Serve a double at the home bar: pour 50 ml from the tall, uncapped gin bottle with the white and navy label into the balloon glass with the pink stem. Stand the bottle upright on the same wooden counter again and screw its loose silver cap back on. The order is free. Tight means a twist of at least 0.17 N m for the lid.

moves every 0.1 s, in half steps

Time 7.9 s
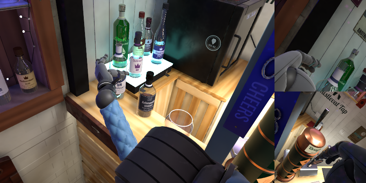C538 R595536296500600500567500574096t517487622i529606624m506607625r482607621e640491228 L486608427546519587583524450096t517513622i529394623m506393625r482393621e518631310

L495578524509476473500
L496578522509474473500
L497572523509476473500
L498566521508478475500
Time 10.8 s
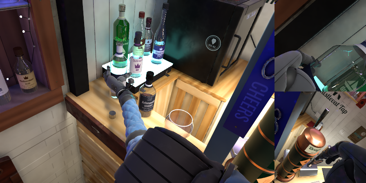C538 R595536296500600500567500574096t517487622i529606624m506607625r482607621e640491228 L489634458524500597597500476096t517509623i529393623m506398625r482398621e512616333

Lm500505500r500505500
Lm500505500r500505500
Lm500505500r500505500
Lm500505500r500505500
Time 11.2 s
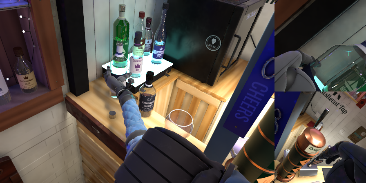C538 R595536296500600500567500574096t517487622i529606624m506607625r482607621e640491228 L489634458524500597597500476096t517511622i529393623m506404624r483404621e513616333

Lm500505500r500505500
Lm500505500r500505500
Lm500505500r500505500
Lm500505500r500501500
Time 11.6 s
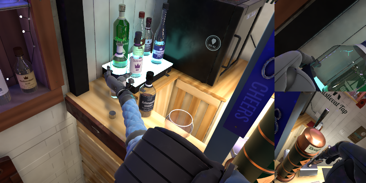C538 R595536296500600500567500574096t517487622i529606624m506607625r482607621e640491228 L489634458524500597597500476093t517512622i529393623m506410625r483409621e513616333

Lt500496501m500501500r500498500
Lt500480504i499509503m500503500
Lt501465503i499517504m500508499
Lt501458501i498523505m500513499r500502500
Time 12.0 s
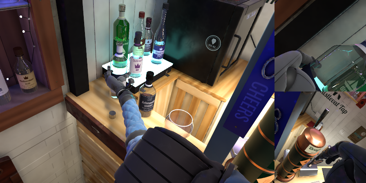C538 R595536296500600500567500574096t517487622i529606624m506607625r482607621e640491228 L489634458524500597597500476083t517503624i529398625m506410625r483408621e513616333

L500492496t501462500i499520504m500514498r500504500
L499476491i499519503m500515498
L495458481i499519503r500500501
L483438463503500503500t504465500i499518503
